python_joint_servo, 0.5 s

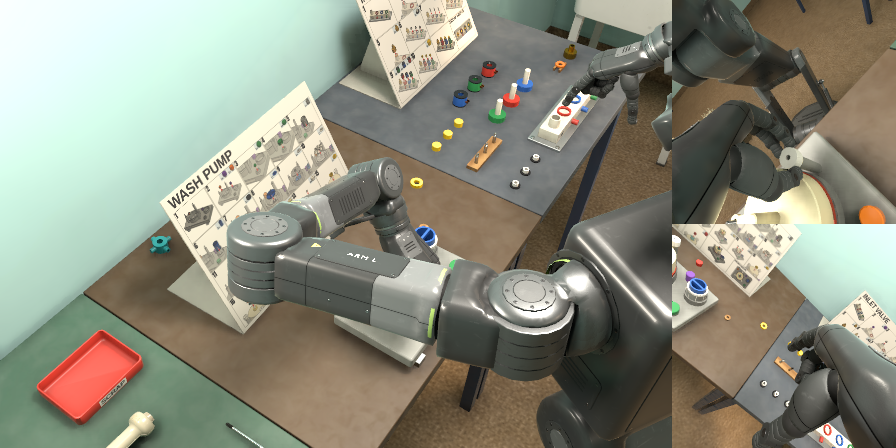R joints 59 64 -38 117 84 -80 6, 421 -250 1143, 0 0 -100, 76 65 0, 71, tips 15 -12 123, 15 106 123, 6 43 75, -10 40 66, -22 39 60. L joints 83 46 -104 104 116 -84 -112, 306 191 949, 1 0 -100, 96 26 1, 21, tips 18 -30 124, 24 -67 126, 5 -63 125, -10 -43 56, -22 -42 51. Torso joints 390. Base. Camera -332 608 1927, 63 -28 -72, -41 -91 1
right.servo_j([1.025, 1.119, -0.665, 2.050, 1.475, -1.389, 0.106])
right.gripper.move(0.071)
right.move_thumb(0.015, -0.012, 0.123)
right.move_index(0.015, 0.106, 0.123)
right.move_middle(0.006, 0.043, 0.075)
right.move_ring(-0.010, 0.040, 0.066)
right.move_little(-0.022, 0.039, 0.060)
left.servo_j([1.451, 0.808, -1.818, 1.822, 2.021, -1.473, -1.953])
left.gripper.move(0.021)
left.move_thumb(0.018, -0.030, 0.124)
left.move_index(0.024, -0.067, 0.126)
left.move_middle(0.005, -0.063, 0.125)
left.move_ring(-0.010, -0.043, 0.056)
left.move_little(-0.022, -0.042, 0.051)
torso.move(0.390)
base.move(0.000, 0.000, 0.000)

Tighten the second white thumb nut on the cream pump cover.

right.servo_j([1.021, 1.125, -0.663, 2.051, 1.478, -1.385, 0.097])
right.gripper.move(0.069)
right.move_thumb(0.015, -0.008, 0.124)
right.move_index(0.015, 0.101, 0.124)
right.move_ring(-0.010, 0.041, 0.065)
right.move_little(-0.021, 0.039, 0.059)
left.servo_j([1.451, 0.809, -1.819, 1.823, 2.020, -1.477, -1.953])
left.gripper.move(0.034)
left.move_thumb(0.016, -0.023, 0.124)
left.move_index(0.024, -0.071, 0.125)
left.move_middle(0.007, -0.072, 0.125)
left.move_ring(-0.010, -0.041, 0.063)
left.move_little(-0.021, -0.040, 0.057)
